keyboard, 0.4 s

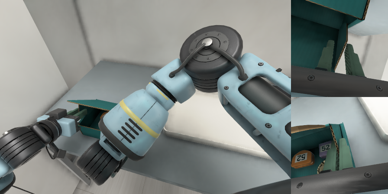R -48 399 293, 26 45 85, 95 6 -32, 3. L -248 389 327, 21 44 87, -98 6 21, 22. Base. Head -11 44. Camera 1365, 0 69 73, 100 0 0

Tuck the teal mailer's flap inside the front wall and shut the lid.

L> a37 r37 s17 k8 q5 l7 x22
